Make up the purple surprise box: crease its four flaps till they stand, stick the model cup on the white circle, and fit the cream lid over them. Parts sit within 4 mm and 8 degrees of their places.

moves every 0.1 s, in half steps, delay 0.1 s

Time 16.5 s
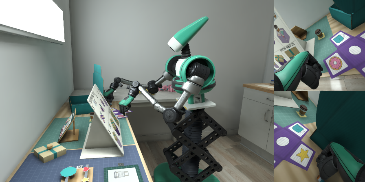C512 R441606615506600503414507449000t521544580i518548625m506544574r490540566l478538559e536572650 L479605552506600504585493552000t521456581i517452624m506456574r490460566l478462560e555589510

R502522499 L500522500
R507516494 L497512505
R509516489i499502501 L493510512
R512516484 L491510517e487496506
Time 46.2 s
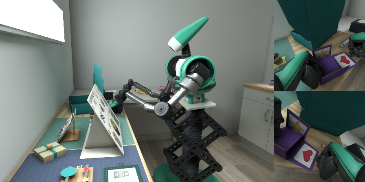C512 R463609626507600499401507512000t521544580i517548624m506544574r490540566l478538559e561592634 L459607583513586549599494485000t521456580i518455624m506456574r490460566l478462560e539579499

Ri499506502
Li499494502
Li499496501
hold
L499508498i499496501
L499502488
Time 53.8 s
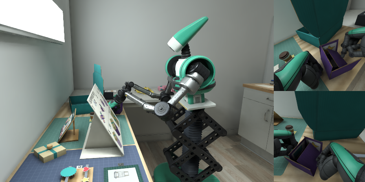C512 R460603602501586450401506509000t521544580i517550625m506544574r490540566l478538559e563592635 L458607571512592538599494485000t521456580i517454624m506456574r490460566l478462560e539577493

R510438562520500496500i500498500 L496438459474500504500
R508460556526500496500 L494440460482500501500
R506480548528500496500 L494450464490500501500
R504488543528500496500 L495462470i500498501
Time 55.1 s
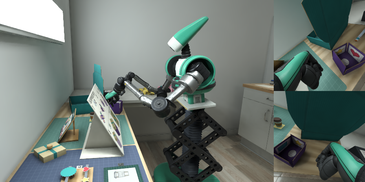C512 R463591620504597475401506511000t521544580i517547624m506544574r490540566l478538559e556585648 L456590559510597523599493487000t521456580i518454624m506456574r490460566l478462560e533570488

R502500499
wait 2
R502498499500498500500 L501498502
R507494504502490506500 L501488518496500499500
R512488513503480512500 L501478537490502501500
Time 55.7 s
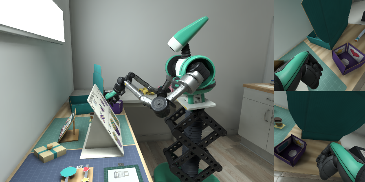C512 R463591620504597475401506509000t521544580i517547624m506544574r490540566l478538559e557585648 L456590559510597523599493487000t521456581i518453624m506456574r490460566l478462560e533570488

R513486517505476515500 L501470552486502502500
R514486519505474515500 L501472558484502503500
R515488516503474516500 L504478562482502503500
R515486516503474516500 L507488560482500503500
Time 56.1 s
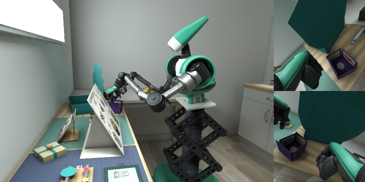C512 R465588623497598478400495492000t521544580i517547624m506544574r490540566l478538559e561585652 L456585570509599513599493486000t521456581i518453624m506456574r490460566l478462560e527565497

R515486516503476516500 L509494558482500503500
R515486516505476515500 L508500554484500503500e483474549
R515488516505474515500 L506514540488500501500e488476529
R513488515505476515500 L503528524494500502500e492484509
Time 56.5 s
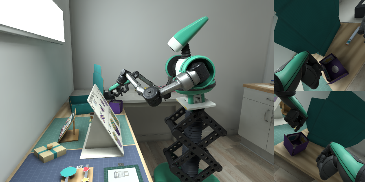C512 R468586626491597479404486476000t521544580i517547624m506544574r490540566l478538559e567584655 L458584580508600502599493486000t521456581i518453624m506456574r490460566l478462560e523560508

R507492508501486510500 L501534510e499496498
L502532499
L500520487500500500500
L498508478
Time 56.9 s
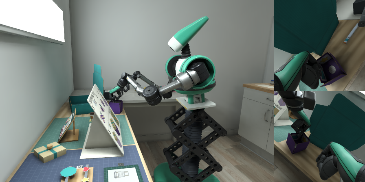C512 R469584628486597479409479465000t521544580i517547624m506544574r490540566l478538559e570583657 L458591583507600499599493486000t521456581i518453624m506456574r490460566l478462560e523558509

L496500474
L497500476
L497500484
hold
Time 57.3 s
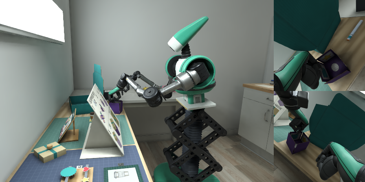C512 R469584628486597479409479465000t521544580i517547624m506544574r490540566l478538559e570583657 L457592578507600499599493487000t521456581i518453624m506456574r490460566l478462560e523560506

L502494506
L501486512
L500466508
L499454498502500499500
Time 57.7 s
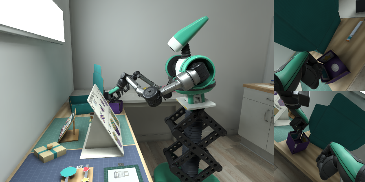C512 R469584628486597479409479465000t521544580i517547624m506544574r490540566l478538559e570584657 L457591579507600499599493487000t521456581i518453624m506456574r490460566l478462560e523559506

L497462476510500499500
L495480454520500496500
L493496442524500495500
L491504442524500495500
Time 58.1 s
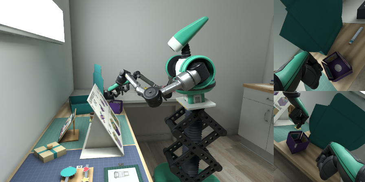C512 R469584629486597479409479465000t521544580i517547624m506544574r490540566l478538559e570584657 L457583573509599508599493486000t521456581i518453624m506456574r490460566l478462560e523559501

L492506450522500496500
L494506460518500497500
L497504476510500499500
hold
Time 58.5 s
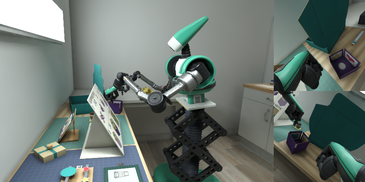C512 R469584628486597479409479465000t521544580i517547624m506544574r490540566l478538559e570584657 L455584564511597522599493485000t521456581i518453624m506456574r490460566l478462560e528564491

hold
hold
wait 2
Rt500501502i500503501
Rt499498518i498518504
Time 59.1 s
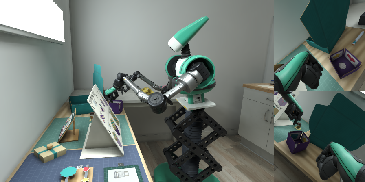C512 R469584628486597479409479465000t521544580i517547624m506544574r490540566l478538559e570584657 L455584564510597523599493485000t521456580i518453624m506456574r490460566l478462560e528565490

Rt496481538i497538504
Rt495458540i498548499l501500500
Rt495448523i500540495l501501500
Rt498463506
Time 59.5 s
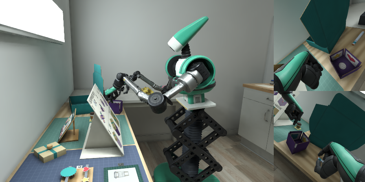C512 R469584628486597479409479465021t518527618i515582629m506544574r490540566l478538559e570584657 L455584564510597523599493485000t521456581i518453624m506456574r490460566l478462560e528565490

Rt499482499
Rt499493499
hold
hold
hold
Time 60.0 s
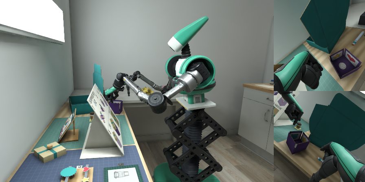C512 R469584628486597479409479465070t515488623i515601625m506544574r490540566l478539559e570584657 L455584564510597523599493485000t521456580i518453624m506456574r490460566l478462560e528565490

hold
R504496480501496504500t500506501i499499500 L529508485498498513500e521514465
R506494457504492507500t500512501i499494500 L557520468493494527500
R508490435506490513500t500515501i500490500 L574526459491492534500
R510486420505490517500t500513500 L576526461492492536500
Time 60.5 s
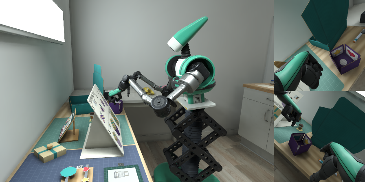C512 R470584623483597481411477461058t515497624i515595627m506544574r490540566l478539559e570584656 L462587559498598519599505488000t521456580i518453624m506456574r490460566l478462560e533568483

R511488409506488519500t500506500i500496498 L573528464490492536500
R510488399506486521500t500503500i500502499 L568532463490492536500
R506488394507486523500t501514500i501490501m500500499r500500499l501500499e492518465 L563534465492492536500
R503488391506486519500t500502500i500497500m501500500r500500501l501500500e480518460 L561534465491492534500
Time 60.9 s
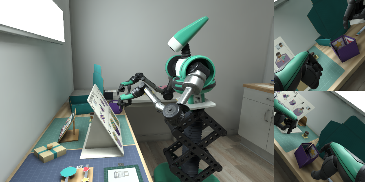C512 R471581603471594483419467452046t515506624i515591625m506544574r490540566l478539559e571587652 L476593551471595511595530492000t521456580i518453624m506456574r490460566l478462560e548574470

R489492393507488510500t500508500i500491500m500500499r499500500e455514453 L554532470491494532500
R473496395509492502500t500494500i500502499m500500501r500500501l500500501 L545528474491494528500
R462502399509496495500i500502500 L527518486494496516500
R452506402507500489500
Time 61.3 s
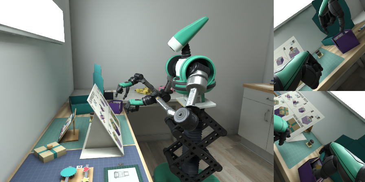C512 R468580581467594487424466444038t515511625i515584625m506544574r490540566l479539559e561589642 L486599545451587504587549493000t521456581i518453624m506456574r490460566l478462560e561577463

R444508404509500487500 L500500500500500500500
R439508407511500486500e407468434
R428512417511500486500e401446461
R417514431510500485500e398426478
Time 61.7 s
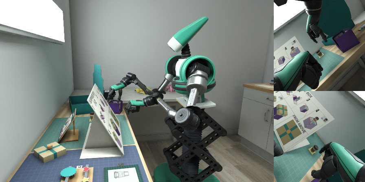C512 R458582563475597493422475442043t515507624i515586626m506544575r490540566l479539560e542586627 L486599545450587504586550494000t521456580i518453624m506456574r490460566l478462560e563577462

R411516445508500485500e403414481
R411516453509500487500e415410475
R415516460507502489500e432416462
R423512466505502490500e451428446 L502500499
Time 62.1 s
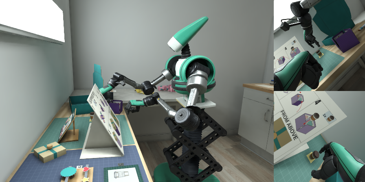C512 R438586550486599502420490441043t515507624i515586626m506544575r490540566l479539560e522568622 L486599545450587504587550494000t521456580i518453624m506456574r490460566l478462560e563577462

R435510471503500491500
R449508475504500493500
R471506486
hold
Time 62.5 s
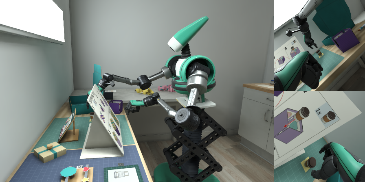C512 R426588544493600506420498441043t515507624i515586626m506544575r490540566l479539560e514554609 L486599545451587504587550494000t521456580i518453624m506456574r490460566l478462560e563577462

R499502502
hold
hold
hold
hold
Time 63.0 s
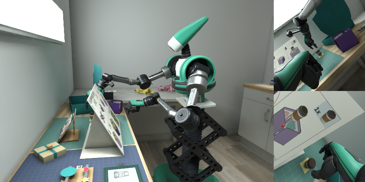C512 R425588544492600506419497441043t515507624i515586626m506544575r490540566l479539560e513553607 L486599545451587504587550493000t521456580i518453624m506456574r490460566l478462560e563577462

R503518503t500504500i500496500
R504538505498500501500t500512500i500490500m500500498r500500499l500500499
R504546505t500502500i500499500m500500499l500499500
R502540501t500506500i500495500l500499500
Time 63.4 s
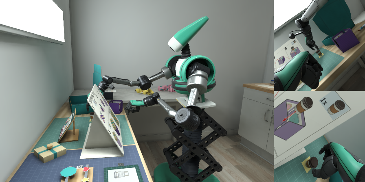C512 R426593544492600505419497441033t515514625i515580626m506544574r490540566l479539559e514555608 L486599545451587504587550493000t521456580i518453624m506456574r490460566l478462560e563577462

R502532499t500497500i500502500m500500501
R502526499
R501516502r500500501l500501500
hold
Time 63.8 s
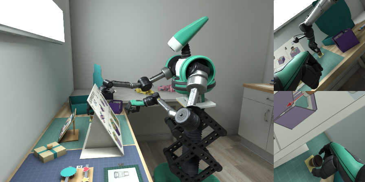C512 R426599544492600505419497441035t515513625i515581626m506544574r490540566l479538560e516558608 L486599545451587504587550494000t521456580i518453624m506456574r490460566l478462560e563577462

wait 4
R500498500
hold
R500498500
R500498500
hold
Rt500503500i500497500
Rt500509500i500492500
